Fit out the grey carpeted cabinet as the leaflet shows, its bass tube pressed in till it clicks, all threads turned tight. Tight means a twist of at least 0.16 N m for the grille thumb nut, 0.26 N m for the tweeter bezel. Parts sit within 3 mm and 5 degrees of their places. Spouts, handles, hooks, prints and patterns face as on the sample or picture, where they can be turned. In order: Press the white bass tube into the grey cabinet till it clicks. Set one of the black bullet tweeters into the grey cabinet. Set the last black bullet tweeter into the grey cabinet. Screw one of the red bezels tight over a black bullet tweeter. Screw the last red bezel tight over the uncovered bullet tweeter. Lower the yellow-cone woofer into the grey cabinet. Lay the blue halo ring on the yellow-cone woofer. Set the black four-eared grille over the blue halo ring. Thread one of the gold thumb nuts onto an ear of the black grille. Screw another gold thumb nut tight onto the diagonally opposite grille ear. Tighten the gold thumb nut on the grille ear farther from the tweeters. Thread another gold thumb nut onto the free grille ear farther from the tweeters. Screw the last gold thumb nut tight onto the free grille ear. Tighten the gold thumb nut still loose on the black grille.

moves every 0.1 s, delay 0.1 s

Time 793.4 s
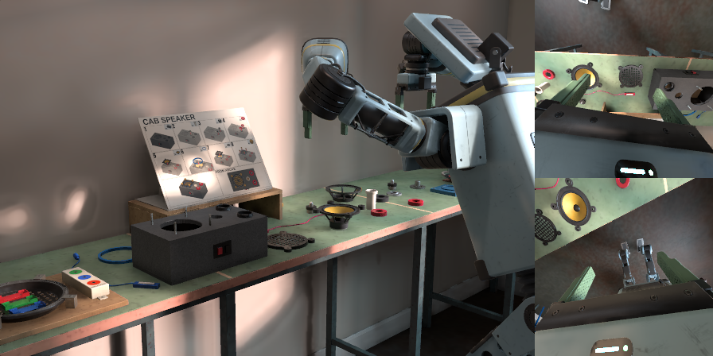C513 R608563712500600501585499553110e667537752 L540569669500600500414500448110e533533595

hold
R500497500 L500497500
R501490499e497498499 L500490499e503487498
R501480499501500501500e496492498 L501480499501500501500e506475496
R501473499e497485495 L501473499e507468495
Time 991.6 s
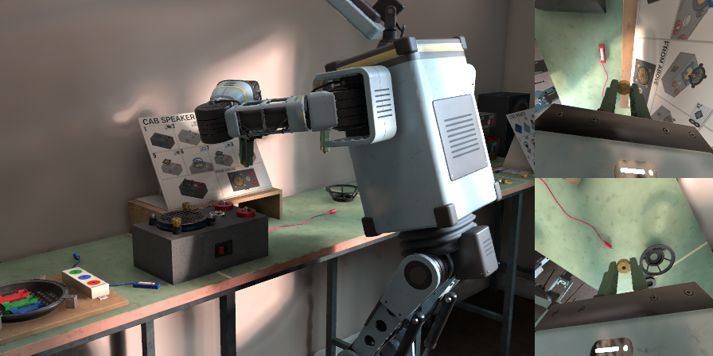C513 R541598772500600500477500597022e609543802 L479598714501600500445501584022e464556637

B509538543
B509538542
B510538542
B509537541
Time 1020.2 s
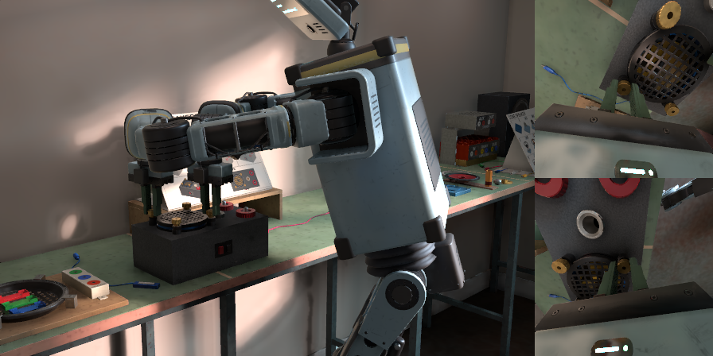C513 R464613635500600500587500451030e489556708 L427613636501600500588500453022e451557563

R499500500499455500500 L500499500500455500500
R500500500499449500500 L500499500500449500500
R500500500500448501500 L500499500500448500500
R500500500500448501500 L500500500500448500500
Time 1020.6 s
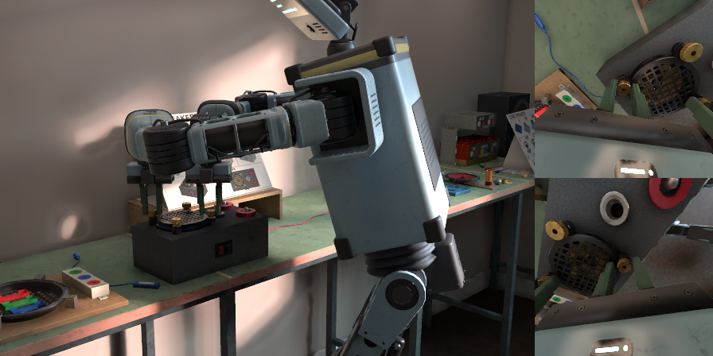C513 R464613635501600500599499515032e489554708 L427613636500600500599500516032e451559563

R500500500499448501500 L500501500500448500500
R500500500499448500500 L500500500500448500500
R500500500500448500500 L500500500500448500500
R500500499500448500500 L500500500500448500500
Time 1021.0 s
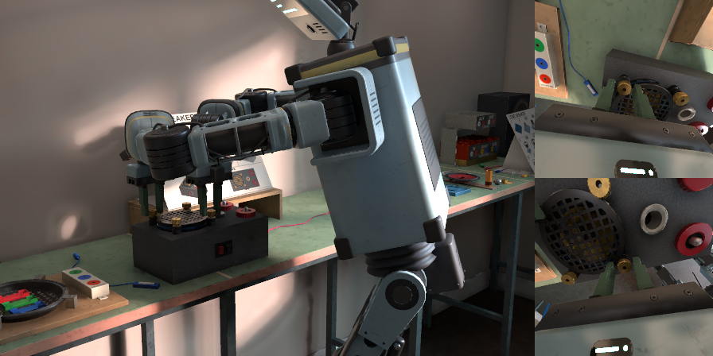C513 R464613635501600500560500580032e489553708 L427613636500600500559500581032e452561563

R500500500499448501500 L500500500500448500500e500501501
R500500500499448501500 L500500500500448500500
R500500501500448500500 L500500500500448500500
R500500500500448500500 L501501500500448500500
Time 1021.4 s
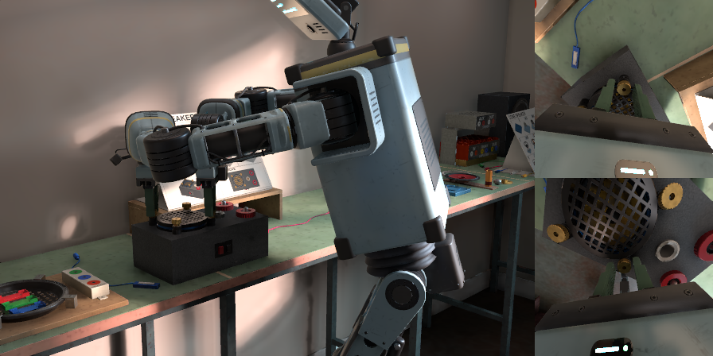C513 R464613635500600500488500599032e489552708 L427613636500600500486500599032e452562563

R500500500499448500500 L500500500500448500500
R500500500499448501500 L500500500500448500500
R500500500499452501500 L500500500500451500500
R500500500500470500500 L500501500500470500500
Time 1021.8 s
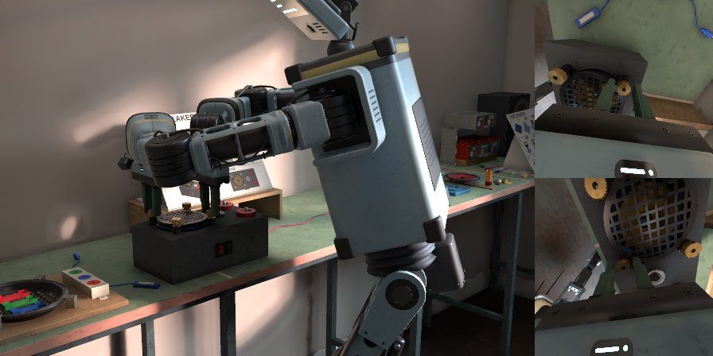C513 R464613635500600500418500557032e489551708 L427613636500600500417500555032e452565563

R500500500500488500500 L500500500500489500500
R500500499500498500500
R500500500 L500500500
R501500500500502500468 L500500500500502500468
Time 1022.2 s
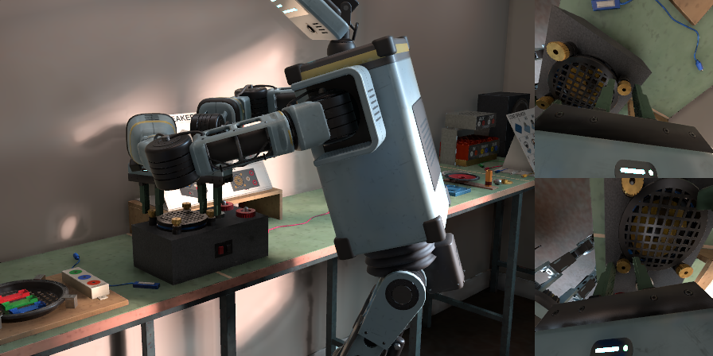C513 R464613635500600500412501548032e489551708 L427613636500600500412500547032e452565564

R500501500500508500500 L500501500500508500500
R500501500500518500500 L500501500500518500500
R499501500501533500500 L500501500500533500500
R500501500501545499500 L500501500500545500500
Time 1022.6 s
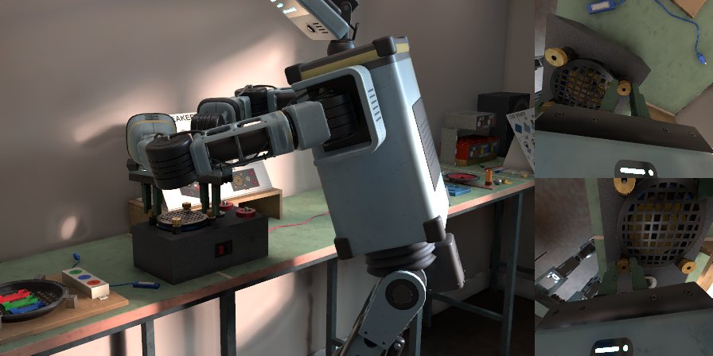C513 R464613635500600500423500564022e489551708 L427613636500600500422500563022e452564563

R500501500500551499500 L500501500500551500500
R500501500500552499500 L500501500500552500500
R500501500500552499500 L500501500499552500500
R500501500500550499500 L500501500499550500500
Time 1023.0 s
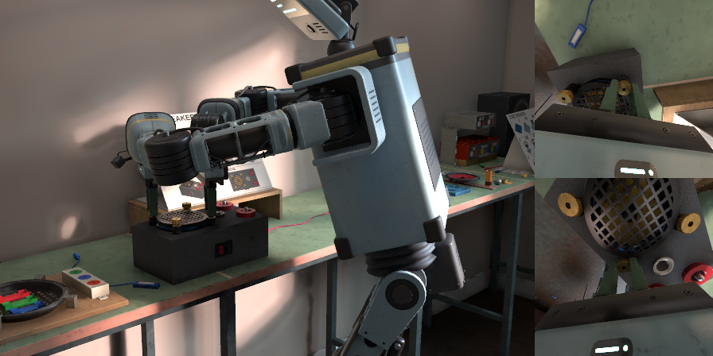C513 R464613635501600500486500599022e489552708 L427613636500600501485499599022e452562563

R500501500500538500500 L500501500500538500500
R500501500500525500500 L500501500500525500500
R500501500500519500500 L500501500500519500500
R500501500500517499500 L500501500500517500500
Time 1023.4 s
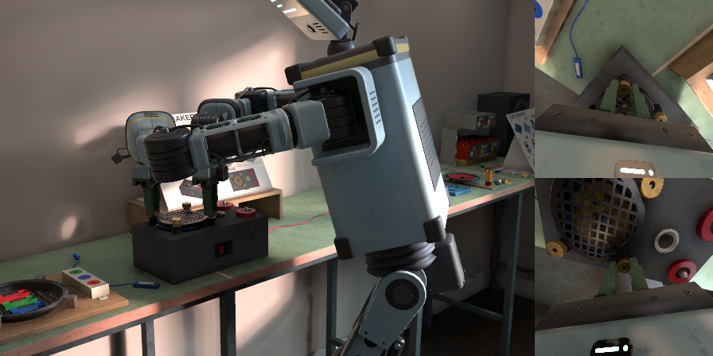C513 R464613635500600500536500593022e489553708 L427613636500600500535500594022e452561563

R500501500501517499500 L500501500500517500500
R500501500501520500500 L500501500500519500500
R500501500501531500500 L500501500500531500500
R500501500500544499500 L500501500500544500500
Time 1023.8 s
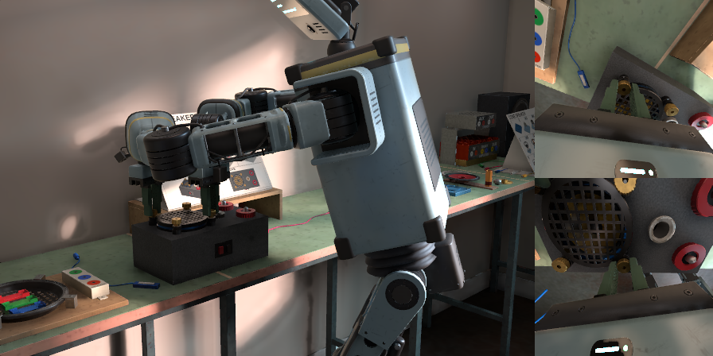C513 R464613635500600500562500578022e489553708 L427613636500600500560500580022e452560563

R500501499500551499500 L500501500500551500500
R499501499501552499500 L500501500500552500500
R499501499501552499500 L500501500500552500500e499493500
R499501499501552500500 L500501500500552500500
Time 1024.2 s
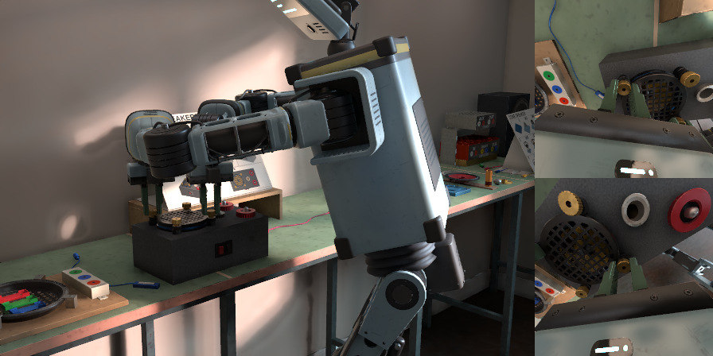C513 R464613635501600500599499516022e489555708 L427613636500600500598500518022e451558563

R499501499501552500500 L500501500500553500500
R499501499500548499500 L500501500500549500500
R499501499500531500500 L500501500500531500500
R499501500500512500500
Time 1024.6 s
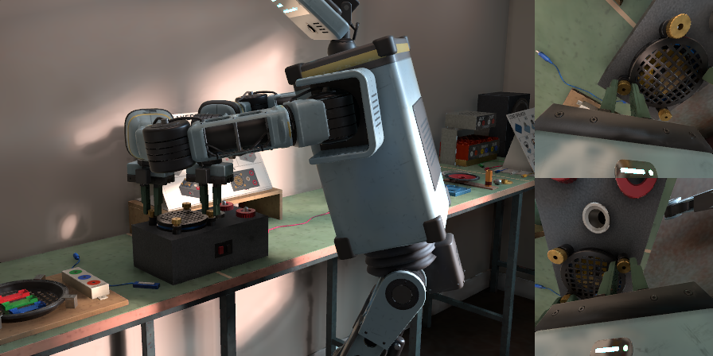C513 R464613635500600500585500448022e489556708 L427613636500600501586500449022e451557563

hold
hold
R500500500500500500500
hold
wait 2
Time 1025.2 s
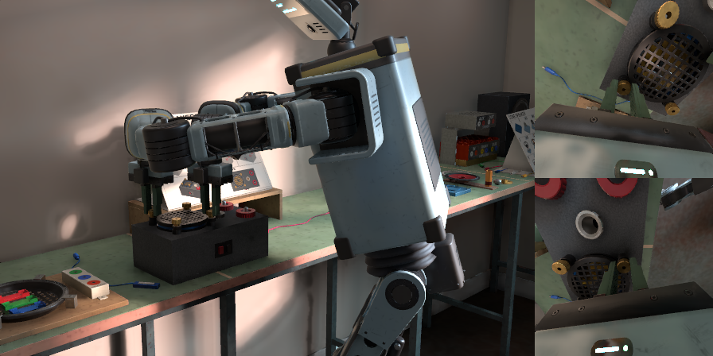C513 R464613635500600500582500443022e490556708 L427613636501600501584500445022e451557563

R499500500500491500510 L500501500500492500510
R499501500499480500500 L500500500500481500500
R499501499499466500500 L500500500500466500500
R500500500499455500500 L500500500500454500500
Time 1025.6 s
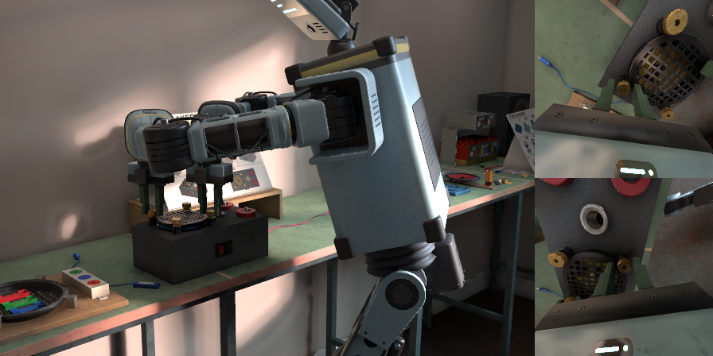C513 R464614635501600500595499468032e489556708 L427613636500600501595500469032e451557563

R500500500500450501500 L500500500500449500500
R500500500500448501500 L500500500500448500500
R500500500499448500500 L500500500500448500500
R500500500499448500500 L500500500500448500500
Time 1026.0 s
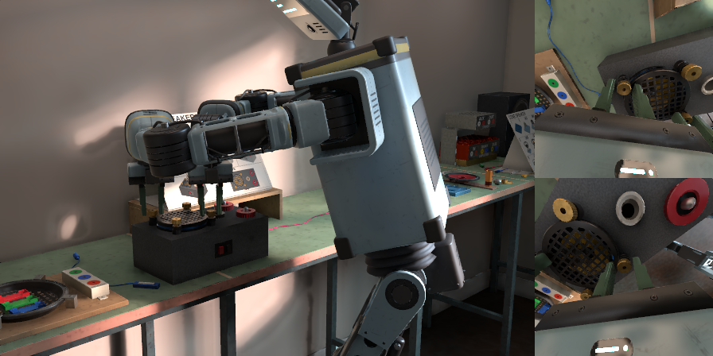C513 R464613635501600500591500542032e489554708 L427613636500600501590499544032e451559563

R500500500499448501500 L500500500500448500500
R500500499499448501500 L500501500500448500500
R500500500500448500500 L500500500500448500500
R500500500500448500500 L500500500500448500500e500501501
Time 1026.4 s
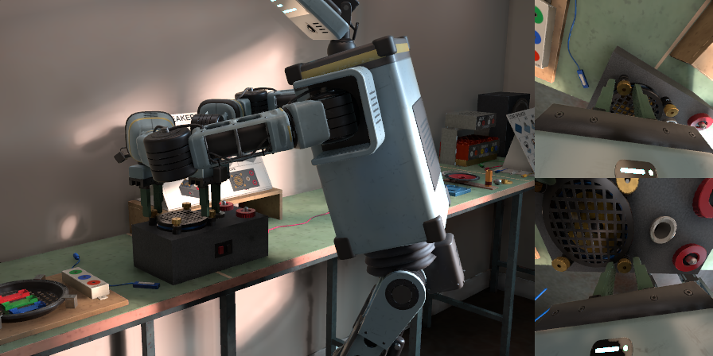C513 R464613635501600500536500593032e489552708 L427613636500600501534499594032e452562563

R500500500500448501500 L500500500500448500500
R500501500499448501500 L500500500500448500500
R500500500499448500500 L500501500500448500500
R500500500499448500500 L500501500500448500500
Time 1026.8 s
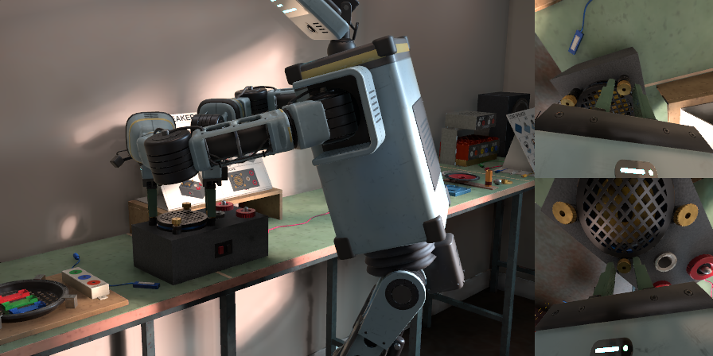C513 R464613635501600500461501592032e489551708 L427613636500600500459500591032e452563563

R500500500500448501500 L500500500500448500500
R500500500500452501500 L500500500500452500500
R500500500500469500500 L500500500500469500500
R500500500500488500500
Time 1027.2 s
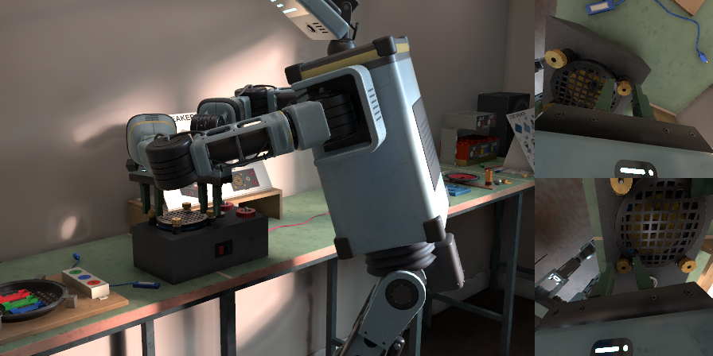C513 R464613635500600500413500550032e489551708 L427613636500600500412500548032e453565564

L500500500
L500500500500500500500
hold
R500501500500502500468 L500500500500501500468
R500501500500509500500 L500501500500508500500
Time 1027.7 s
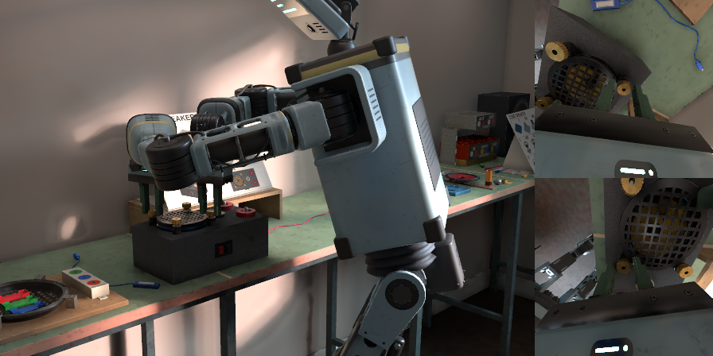C513 R464613635500600500412500548032e489551708 L427613636500600500412500547029e453565564

R500501500500518499500 L500501500500518500500
R500501500500531499500 L500501500500531500500
R500501500500541500500 L500501500500542500500
R500501500500546500500 L500501500500546500500
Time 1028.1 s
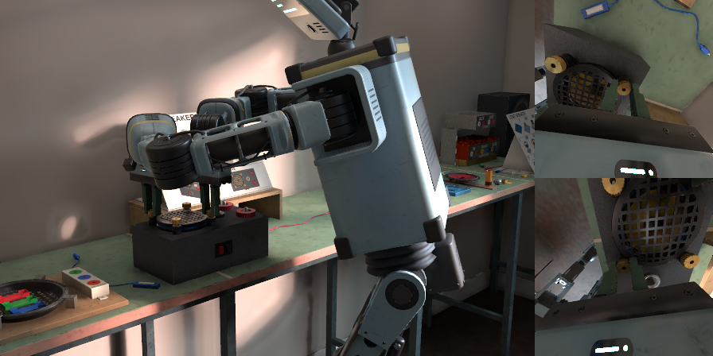C513 R464613635500600500434500575022e489551708 L427613636500600500433500574022e452564563

R500501500500548499500 L500501500499547500500
R500501500500548499500 L500501500499548500500
R500501500500548499500 L500501500500548500500
R500501500500548499500 L500501500500548500500
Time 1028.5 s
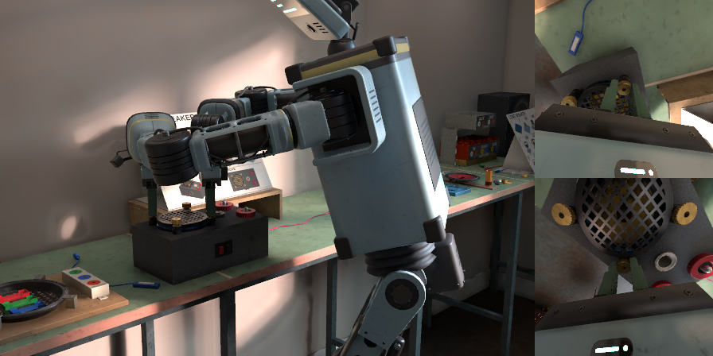C513 R464614635500600500498500600022e489552708 L427613636500600500497500600022e452562563

R500501500500547499500 L500501500500548500500
R500501500501547499500 L500501500500548500500
R500501500501545499500 L500501500500545500500
R500501499500532500500 L500501500500532500500
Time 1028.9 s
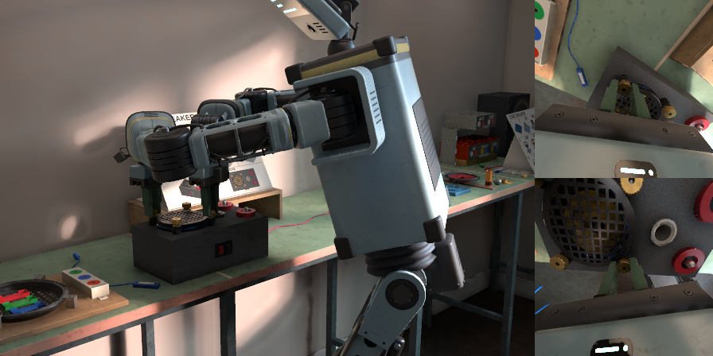C513 R464614635501600500563500578022e489553708 L427613636500600501562500578022e452560563

R500501499500518500500 L500501500499518500500
R500501499500511500500 L500501500499511500500
R500501499500509500500 L500501500500509500500
R500501499500509500500 L500501500500509500500
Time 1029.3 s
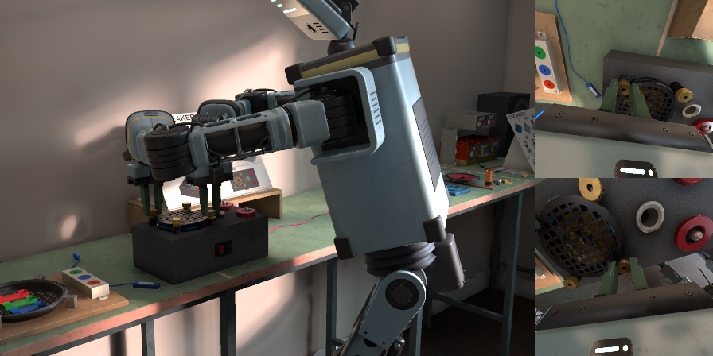C513 R464614635500600500582500557022e489554708 L427613636500600500581500558022e452560563

R500501499500510500500 L500501500500511500500
R500501499500517500500 L500501500500517500500
R500501499500524499500 L500501500500524500500
R500501499500527499500 L500501500500527500500
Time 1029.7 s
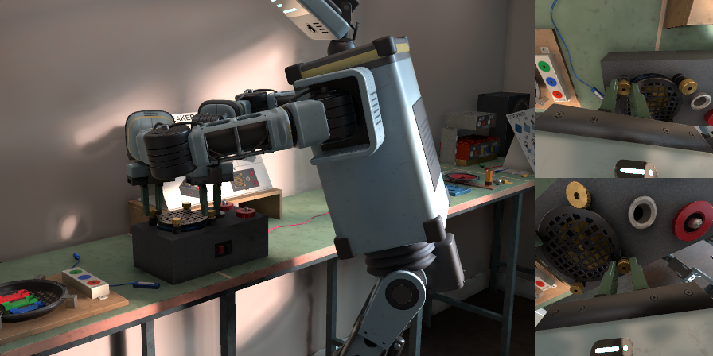C513 R464614635500600500593500538022e489554708 L427613636500600500592500540022e451559563

R499501499500528499500 L500501500500528500500
R499501499501528500500 L500501500500528500500
R499501499501528500500 L500501500500528500500
R499501499500528500500 L500501500500529500500e499495500
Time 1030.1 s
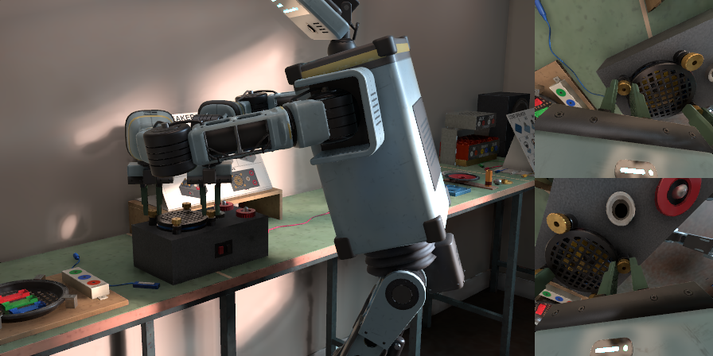C513 R464614635500600500600500497022e489555708 L427613636500600500600500500022e451559563

R499501499500527500500 L500501500500528500500
R500500500500494500500 L500500500500494500500
hold
hold
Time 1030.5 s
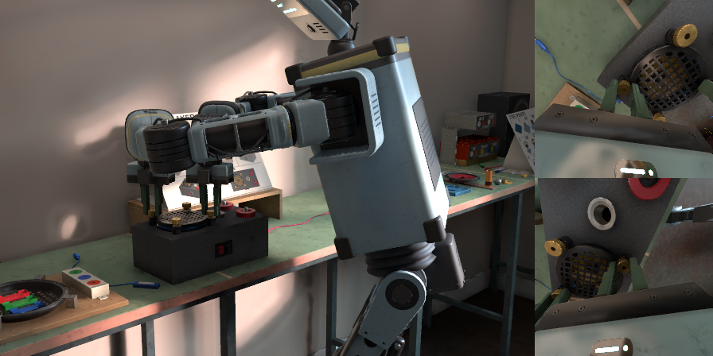C513 R464614635500600500599500486022e489555708 L427613636500600500599500487022e451558563

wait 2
R500501500 L499501500
R500502500500501500500 L500502500500501500500
R500503500500508500500 L500503500500507500500
R500503500500514500500 L500503500500513500500
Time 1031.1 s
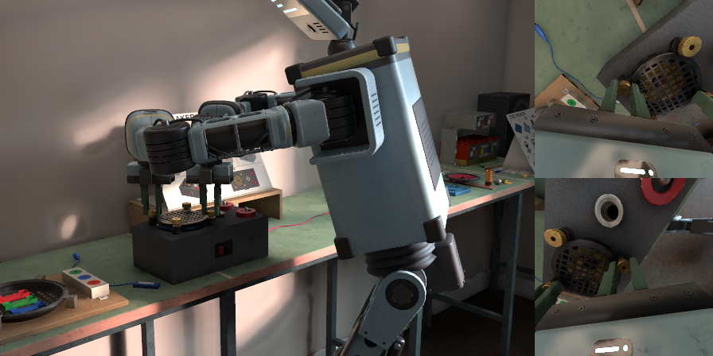C513 R464614635500600500599500483022e489555708 L427613636500600500599500485022e451558563

R500503500500511500500 L500503500500511500500
hold
hold
R500503500500509499500 L500503500500511500500
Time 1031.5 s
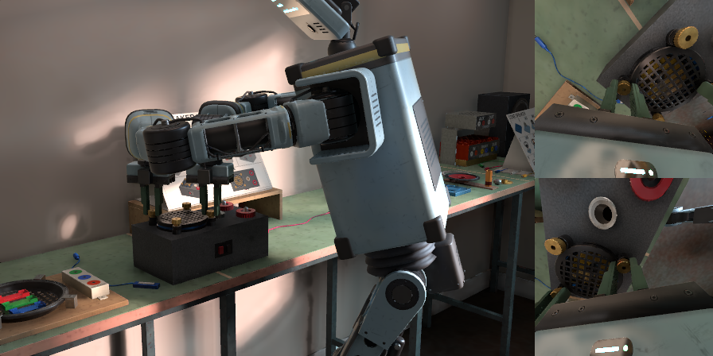C513 R464614635500600500597500474022e489556708 L427613636500600500597500476022e451558563

R500503501500515499500 L499503500500519500500
R500503500500511499500 L499503500500515500500
hold
hold
